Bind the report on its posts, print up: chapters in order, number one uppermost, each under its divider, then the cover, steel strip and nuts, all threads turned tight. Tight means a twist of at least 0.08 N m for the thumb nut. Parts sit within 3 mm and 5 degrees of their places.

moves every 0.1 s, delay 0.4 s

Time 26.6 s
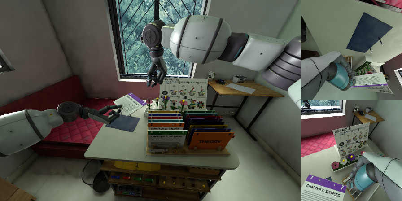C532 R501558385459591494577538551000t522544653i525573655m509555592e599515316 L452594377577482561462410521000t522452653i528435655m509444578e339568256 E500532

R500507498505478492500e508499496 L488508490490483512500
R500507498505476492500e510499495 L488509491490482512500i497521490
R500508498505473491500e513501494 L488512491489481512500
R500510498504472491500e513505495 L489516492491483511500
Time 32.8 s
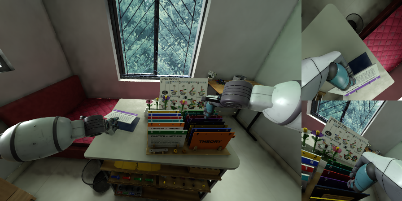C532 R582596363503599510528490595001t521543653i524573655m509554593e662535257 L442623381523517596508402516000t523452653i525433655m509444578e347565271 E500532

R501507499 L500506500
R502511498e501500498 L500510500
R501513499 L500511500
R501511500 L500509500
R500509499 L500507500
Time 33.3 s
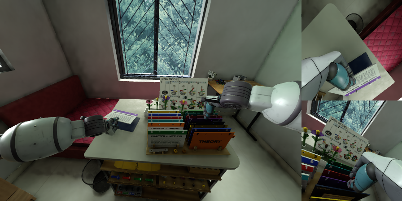C532 R582597363503599510528490595001t521543653i524573655m509554593e662536258 L442623381523517596508402516000t523452653i525433655m509444578e347565271 E500532

R500505500 Lt503479492
Rt500502500i500499500 Lt502484494i503515494
Rt500505500i501496500 Lt501495498i501505498
R500501500 L500500500t500501500i500499500
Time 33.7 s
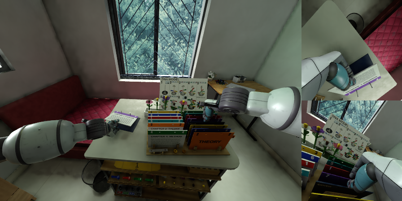C532 R582602363503599510528490595000t521543653i524573655m509554593e662537258 L442628382523517596508402516000t523452653i525433655m509444578e347567271 E500532

Rt500505500i501495500
Rt500504500i500496500
Rt500501499i500499499 Lt501501500i500500499
Rt501505498i501495498m500500498 Lt500503500i499498500
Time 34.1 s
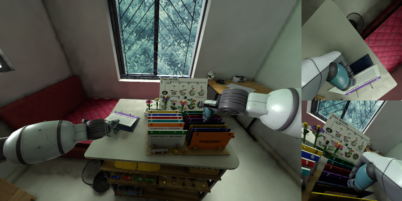C532 R582603363503599510528490595000t522546653i525570655m509554593e662537258 L442629382523517596508402516000t523453653i525432655m509444578e347568271 E500532

Rt501510496i502491496m500499496 Lt500504500i499497500
Rt501512496i502488496 Lt500502500
Rt501512496m500500496
R500499500i501489496m500500496 Lt500499500i500499499
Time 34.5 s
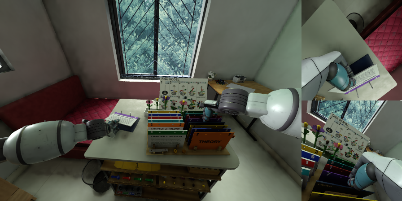C532 R582603363503599510528490595000t521548653i525568655m509554593e662537258 L442629382523517596508402516000t523454653i525431655m509444578e347568271 E500532

R500496500t502512496i502488495m500500496 L500500498499500500500i500500499
R500490500t502513496m500500496 L499500496497500501500
R500479500m500500496 L498500493494500502500i500501500
R500469500m500500496 L498500491491500502500
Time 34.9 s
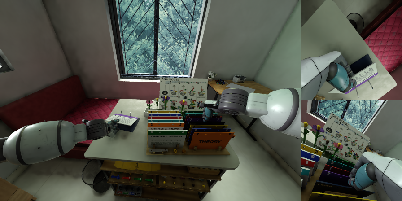C532 R582603363503599510528490595000t521550652i525566654m509554588e662537258 L442629382523517596508402516001t523457653i524427655m509444578e347568271 E500532

R500458500i502487495m500500497e500486497 L498501490489500503500i500502500e500497502
R500450500e500482497 L497501490489500503500t500503500i500499500m500500502e502490506
R500443500i501487495m500501498e499483499 L498501491491499503500t499504500i499496500m500501506
R499442500499500501500e497481501 L498498494494499502500t499504500m500503507
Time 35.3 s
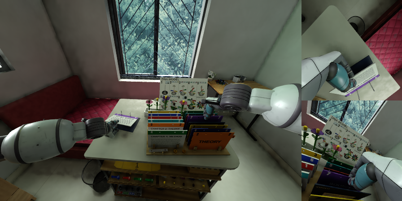C532 R582597363503599510528489595000t521550653i526566654m509554582e662536257 L442629379523524594510403522000t523456653i524427654m509444578e347567271 E500532

R495446502499502502500 L499492497496500501500t499503500m500501508
R490452504498504502500 L499483499m500499505
R477466507495509504500 L500472501500503498500m500499505
R465481511492515507500e472476542 L501468502501506496500
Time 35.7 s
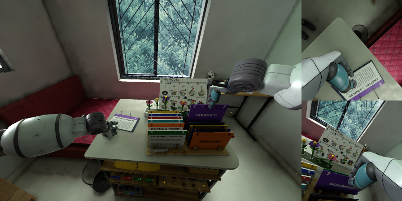C532 R582575363503599510528489595000t521550653i525566654m509555579e662531256 L441630375521537590514407535004t522459653i524425654m509445583e348563273 E500532

R455494514489520510500e464477550 L502471505503512492500m500500503
R450500516488522511500e459481552 L504477507506519488500m500500502
R450503515488522510500e458486549 L505481508507523485500
R452502514489521510500e459489543 L506484507508524484500
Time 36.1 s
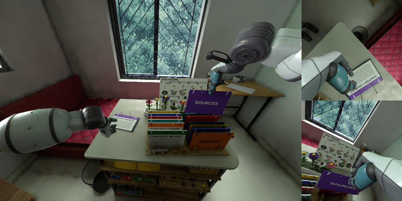C532 R575557365498600505538496593000t521550653i525566654m509555579e658522263 L440621375524539589514408537006t522461653i524423655m509446590e346560273 E500532

R456502513490519510500e463494536 L506485507508522485500
R461502512491518509500e467497530 L505487508507520486500
R463502511492517508500e468498527 L506488509507520486500
R463502511492516508500e469500525 L505489509507519485500e502521498
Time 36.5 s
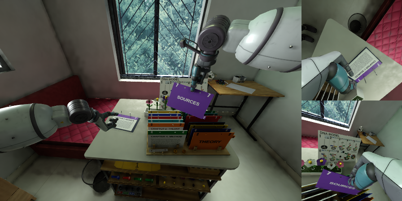C532 R554556370481598491564520574000t521550653i525566654m509555579e642514284 L444610377554525580506404527006t522461653i524423655m509446592e341556263 E500532

R462503510491516509500e470502523 L505491508506518484500e505529501
R460502511491518510500e469505523 L507491508506519483500
R455502512490520511500e466505523 L509489509507520480500
R451505513488522511500e463507523 L510489510507522477500
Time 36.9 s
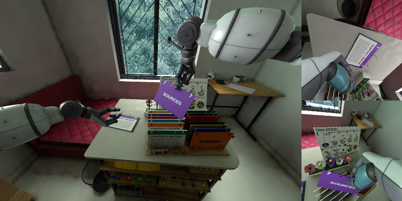C532 R535557375464592485577538550000t521550653i525566654m509555579e626511298 L448603379579504562492402517006t522461653i524423655m509446592e339557259 E500532

R449504514488523512500e463509522 L511489511507522476500
R452503513489521511500e467510518 L510488511507521477500
R460503510491518510500e474511514 L510490509506518480500
R471502506493513508500e481509510 L509493506504514485500
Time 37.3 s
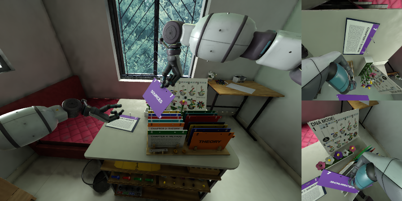C532 R516557380446583485580556520000t521550653i525566654m509555579e612513309 L452597382590477536470406515006t522461653i524423655m509446592e343569262 E500532

R484500503497508505500 L506495503502508491500
R494500500499504502500 L503498500501504496500
R498498500
R500500500
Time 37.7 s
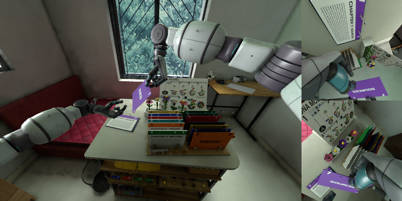C532 R495559385431571491572568487000t521550653i525566654m509555579e597517317 L456591384585448507447417519006t522461653i524423655m509446592e356585275 E500532

hold
L500501501
hold
hold
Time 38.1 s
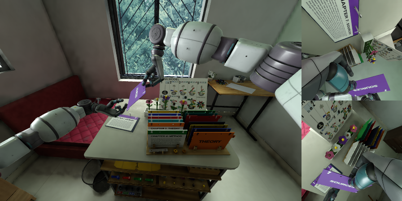C532 R492558386428569493569570481000t521550653i525566654m509555579e594518319 L457589385582443501444420521006t522461653i524423655m509446592e361588280 E500532

hold
L504499501501500499500
L508497502
L513494503501501499500
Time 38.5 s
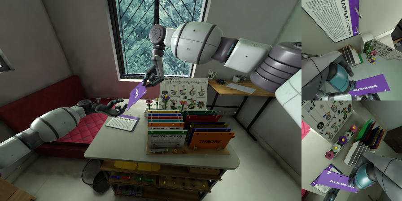C532 R492558386428569493569570482000t521550653i525566654m509555579e595518318 L457589385582443501444420521006t522461653i524423655m509446592e361588280 E500532

L516491503501501498500
L517490502
L514489501
L510490501501500500500
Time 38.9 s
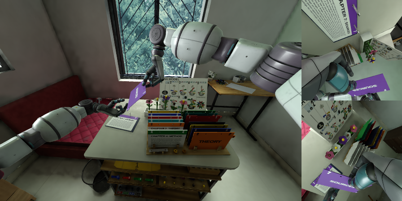C532 R492558386428569493569570482000t521550653i525566654m509555579e595518318 L459588385581442500443420520006t522461653i524423655m509446592e362589280 E500532

L507493500t500499500
Lt500496500i501504500
L501499500
Lt500496500
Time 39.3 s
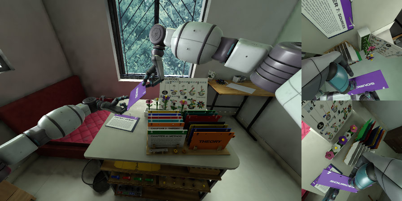C532 R492558386428569493569570482000t521550653i525566654m509555579e595518318 L466584386580441499442421520006t522461653i524423655m509446592e365589283 E500532

Lt500497500i500504500
Lt500497500
Lt499497500i500504500
Rt503513495m500501500 Lt499497500i500504500
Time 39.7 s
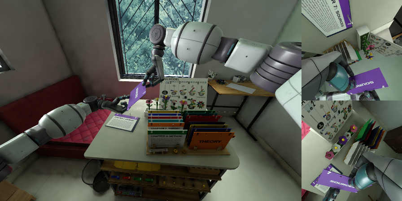C532 R492558386428569493569570482000t521550653i525566654m509555579e595518319 L467582386581441499442421520001t522458653i524426655m509446592e365589284 E500532

Lt500497500i501504500
Lt500496500i500504500
Lt500501500i500502500
Lt501493498i501508497m500500499
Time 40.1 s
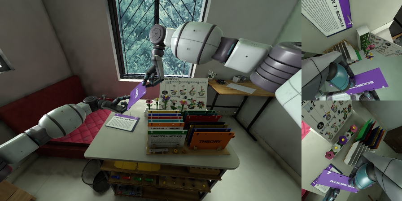C532 R492558386428569493569570482000t521550653i525566654m509555579e595518318 L467582386581441499442421520000t521454653i524430655m509446592e365589284 E500532

Lt502485494i503515493m500500496
Lt503478491i504520491
Rt502510497i502490497 Lm500500496
Rt501503499i501497499 Lt502481493m500500496
